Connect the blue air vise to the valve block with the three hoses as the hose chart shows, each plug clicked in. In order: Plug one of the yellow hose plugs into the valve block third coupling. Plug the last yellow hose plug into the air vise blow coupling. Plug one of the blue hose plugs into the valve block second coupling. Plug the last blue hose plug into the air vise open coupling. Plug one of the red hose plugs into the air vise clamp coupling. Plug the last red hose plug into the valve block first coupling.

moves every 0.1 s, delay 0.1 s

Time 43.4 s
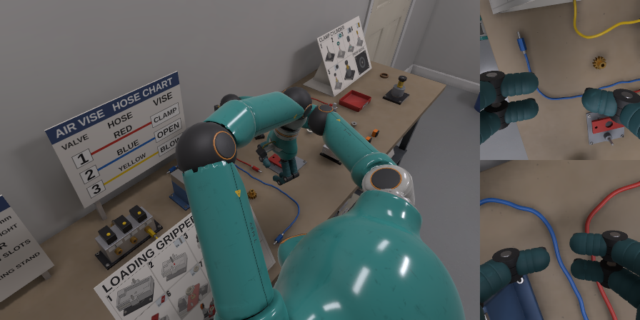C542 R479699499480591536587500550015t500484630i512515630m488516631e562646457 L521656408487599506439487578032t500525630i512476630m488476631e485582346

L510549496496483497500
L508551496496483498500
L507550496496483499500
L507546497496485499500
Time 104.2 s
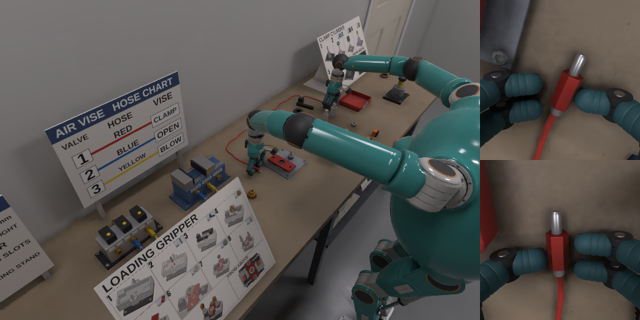C542 R611721590500600500434500425019t500482629i512518630m488518631e675653554 L512720481500600500461500408023t500520629i512480630m488480630e538628420

Rt500502500i500495500m500495500 Li500504501m500504501
Rt500500501i500498500m500495500 Lt500497500i500504500m500505500
Rt500498500i500501500m500498500 Lt500497500i500505500m500505500
Rt500506496i500495497m500495497 Lt500497500m500505500
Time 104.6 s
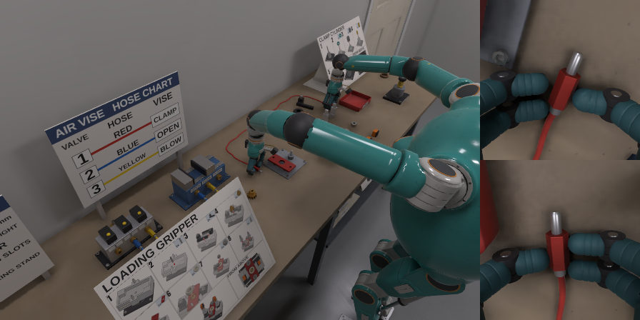C542 R611721590500600500434500425013t500483629i512514630m488513630e675653554 L512720481500600500461500408016t500518630i512484630m488485631e538628420

Rt500514492i500489494m500490494 Lt500502500i500504500m500499500
Rt500519487i500484491m500486491 Li500501500
Rt500518489i500485492m500485492 Lt500494496i500505497m500505497
Ri500485492 Lt500485492i500509495m500512494
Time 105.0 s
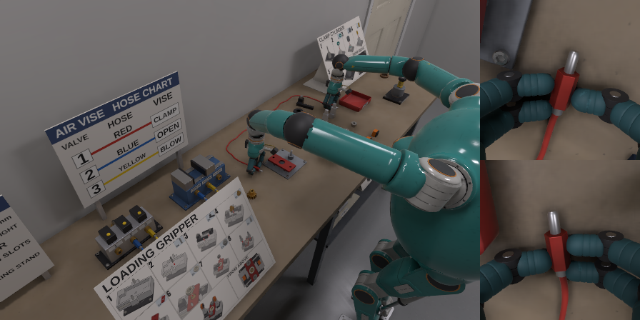C542 R611721590500600500434500425008t500486627i512512629m488511629e675653554 L513720481500600500461500408014t500518629i512488630m488486630e538628420

Lt500480487i500514492m500516491
Rt500517489i500484492 Lt500482489i500514492m500515492
Rm500485492 Li500515492m500515492
hold
